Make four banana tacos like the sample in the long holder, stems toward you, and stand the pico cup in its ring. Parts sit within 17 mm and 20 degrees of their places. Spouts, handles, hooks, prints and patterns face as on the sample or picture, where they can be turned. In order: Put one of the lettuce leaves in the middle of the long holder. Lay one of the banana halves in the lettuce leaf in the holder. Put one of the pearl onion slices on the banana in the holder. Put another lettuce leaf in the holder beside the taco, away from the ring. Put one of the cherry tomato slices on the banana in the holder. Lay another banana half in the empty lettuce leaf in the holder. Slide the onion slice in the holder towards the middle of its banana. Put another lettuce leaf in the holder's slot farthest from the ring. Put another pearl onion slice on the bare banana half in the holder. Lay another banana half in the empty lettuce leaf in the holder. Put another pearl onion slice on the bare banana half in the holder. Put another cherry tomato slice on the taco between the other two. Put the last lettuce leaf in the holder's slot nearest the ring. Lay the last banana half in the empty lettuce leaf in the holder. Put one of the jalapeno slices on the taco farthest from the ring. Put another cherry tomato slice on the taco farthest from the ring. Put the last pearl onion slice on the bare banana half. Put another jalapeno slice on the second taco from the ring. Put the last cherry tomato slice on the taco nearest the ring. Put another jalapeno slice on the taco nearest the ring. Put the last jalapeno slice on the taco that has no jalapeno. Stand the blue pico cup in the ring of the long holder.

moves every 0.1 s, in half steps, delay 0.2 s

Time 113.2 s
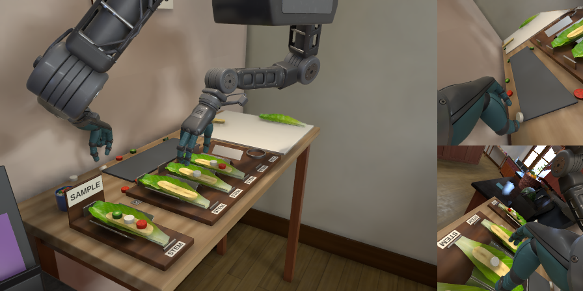C523 R488599475489599507445499417085t515497624i524597625m506597626r490540566e576544551 L411612493494600502465500406021t515478624i516428625m506457574r490460566e436535394

R559502598498500496500 L502528499t500495500i500503500
R558502597 L499516498
R556502597
R556500597499500498500 Lt500496500i500503500
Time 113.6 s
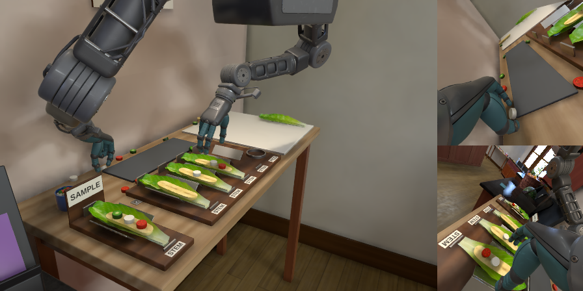C523 R501600495491599505445499416085t515497624i524597626m506597626r490540566e589530566 L411619493493600502465500406018t515476624i516429625m506457574r490460566e438536396

R559502598498500496500 Lt500497500
R559502598498498496500 Lt499497500i499503500
R559502598498498496500 Lt499497500i499503500
R556502597 Lt500497500i500503500
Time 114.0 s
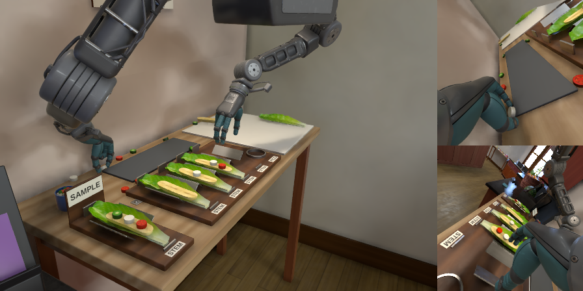C523 R513600515492600504445499416085t515497624i524597626m506597626r490540566e598511577 L410620493493600503465500406012t515472624i516432625m506457574r490460566e438536396

R556502597498500496500 Lt500497500i500504500
R558502597 Lt500499500i500504500
R559500598498500496500 Lt500497499i500503499m500500499r500500499
R559502598 Lt501495499i501504499m500500497r500500497
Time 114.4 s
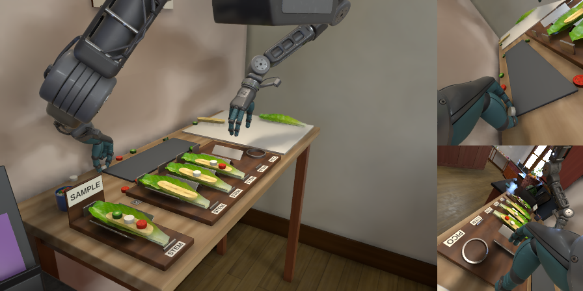C523 R525600535494600503446500416085t515497624i524597626m506597626r490540566e605495580 L410620493493600502465500406009t515469624i515434625m506457574r490460566e438536396

R558502597499498498500 L500498500
R556502597499498498500 L500494500t501493499i501505499m500500497r500500497
R556500597498498496500 L500486500t500494499m500500497r500500497
R556500597 L500478500m500500497
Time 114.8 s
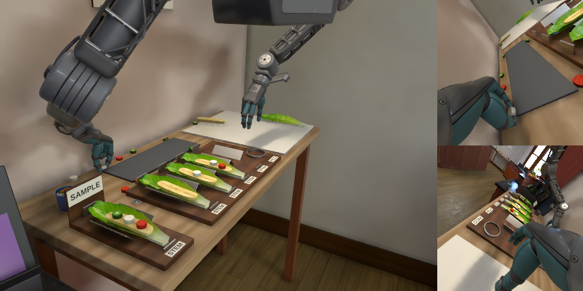C523 R538600556496600503446500416085t515497624i524597626m506597626r490540566e609484580 L410619493493600502465500406008t515469624i516435625m506456572r490460564e438536396

R558502597498500496500 L502458499m500500497r500500497
R559502598 L503436497
R559502598499500498500 L516424486500502500500
R558502597499498498500 L540430471501504502500m500500498r500499499
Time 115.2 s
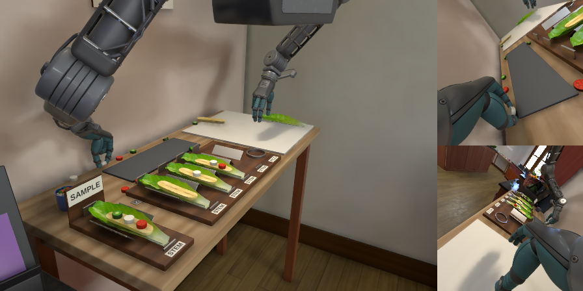C523 R550600576498600501446500416085t515497624i524597626m506597626r490540566e610480580 L411613493493600502465500406007t515468624i516435625m506456568r490460560e436534392

R558502597498498496500 L567450453502510504500
R558500597 L584476443503516507500
R556500596 L589494439505520511500
R552502588 L591500438507520510500
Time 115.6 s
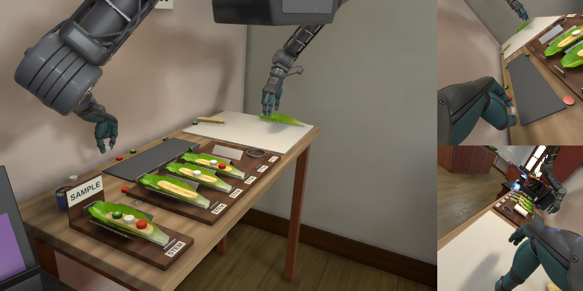C523 R562600596499600500447500415085t515497624i524597626m506597626r490540566e609482580 L420600486491599504460500408007t515468624i516435625m506456566r490459559e436526379

R542502571 L590502436507520510500
R528502549 L590502436507522510500
R517500528 L590502436507522510500
R506500513 L590500436507522510500
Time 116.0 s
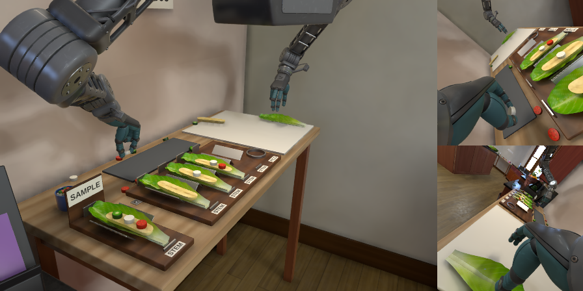C523 R572600613499600500447499415085t515497624i524597626m506597626r490540566e607488581 L439600473483598510447500415007t515468624i516435625m506456566r490459559e440517366

L590500436509520509500t502495499i500505499
L591500438509520509500e519458463
L585500440508520508500e520464467
L579500445507516506500e522470471
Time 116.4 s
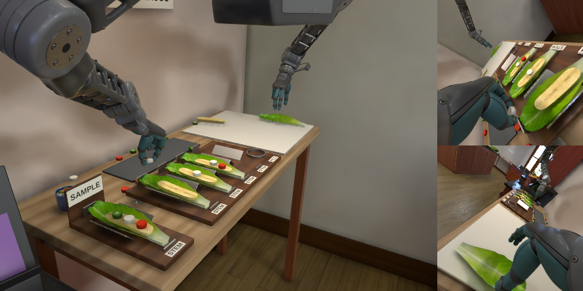C523 R573600615499600500447500415085t515497624i524597626m506597626r490540566e606489581 L457600460478596519435500424007t515468625i516435625m506456566r490459559e442507357

L561500455504510505500e519478478
L542500471
L522500486500502500500t499495498
L508500494
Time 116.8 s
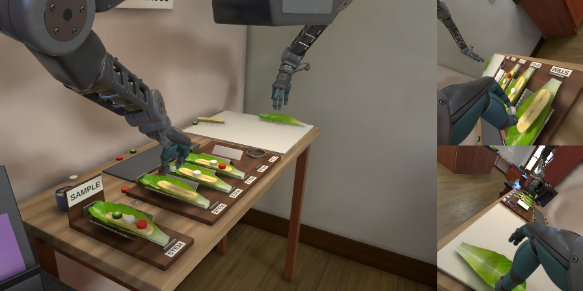C523 R574600615500600500447500415085t515497624i524597626m506597626r490540566e606489581 L472600450476594525428500431007t516468625i515435625m506456566r490459559e446502352

hold
hold
hold
hold
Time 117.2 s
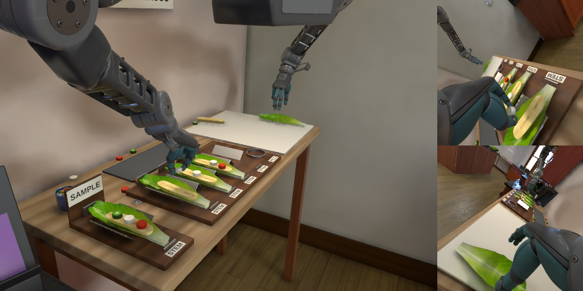C523 R574600615500600500447500415085t515497624i524597626m506597626r490540566e606489581 L474600449477594525428500431007t515468624i515435625m506456566r490459559e447501352

L498514496
L497526493
L497534493
L497536493
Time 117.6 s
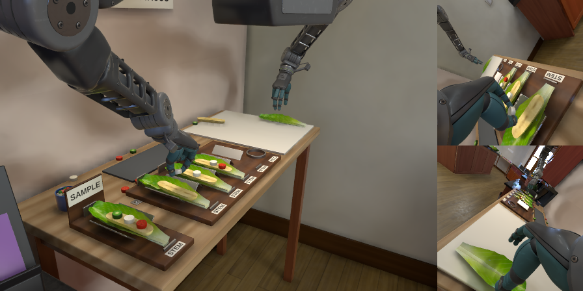C523 R574600615500600500447500415085t515497624i524597626m506597626r490540566e606489581 L473602448477594525428500431007t515468624i515435625m506456566r490459559e447502352

L498532495
L499526498t501496499i501504499
L500516500t500499500i500501500
Lt500501500i500499500
